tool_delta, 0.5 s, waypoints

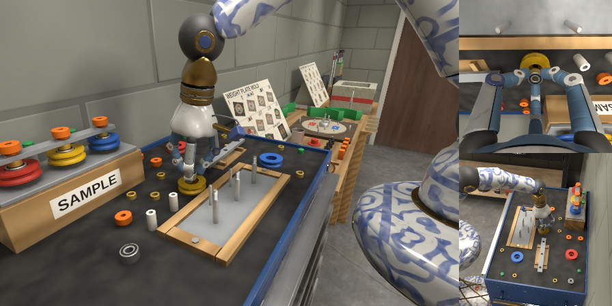R -76 255 480, -13 99 7, -86 -7 -50, 21, tips 0 -19 146, 15 9 146, -16 9 146. Base. Camera 295, 0 41 91, 100 -1 0

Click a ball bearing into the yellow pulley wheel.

R508495505496492500485t500504498i495498498m505496498 B500500500
